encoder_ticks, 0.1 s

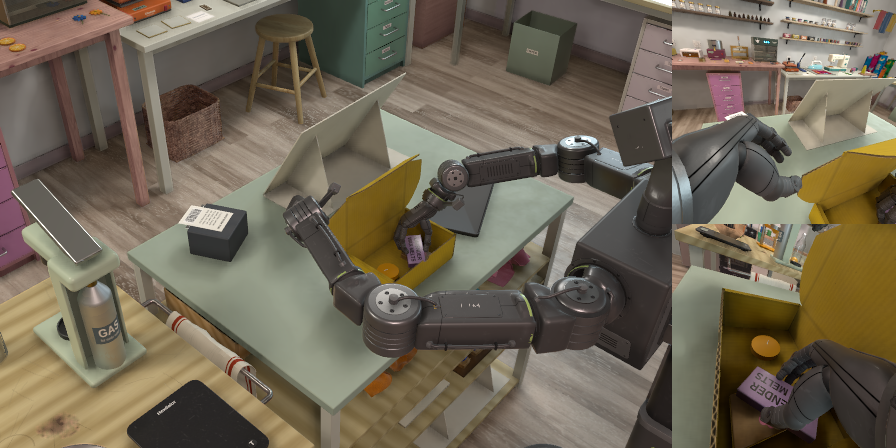R joints 73 29 -87 76 100 -45 -8, 569 -26 837, -24 20 -95, 64 77 0, 36, tips 14 11 105, 18 58 105, 3 61 105, -11 60 102, -23 59 92. L joints 91 52 -88 75 116 -42 27, 659 216 1031, -1 -71 -71, -100 0 1, 26, tips 12 -20 104, 18 -59 105, 3 -58 105, -11 -59 102, -23 -61 92. Torso joints 675. Base. Camera -224 1139 2027, 52 -58 -62, -74 -68 1
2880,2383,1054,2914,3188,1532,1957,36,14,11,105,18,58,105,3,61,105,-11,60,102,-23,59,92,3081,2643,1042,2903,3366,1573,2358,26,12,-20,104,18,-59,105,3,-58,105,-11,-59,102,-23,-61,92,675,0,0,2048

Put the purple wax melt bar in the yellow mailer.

2880,2383,1054,2914,3187,1532,1958,34,14,10,105,18,59,105,3,62,105,-11,61,102,-23,60,92,3080,2643,1043,2903,3366,1574,2357,26,12,-20,105,18,-59,105,3,-58,105,-11,-59,102,-23,-62,92,675,0,0,2048
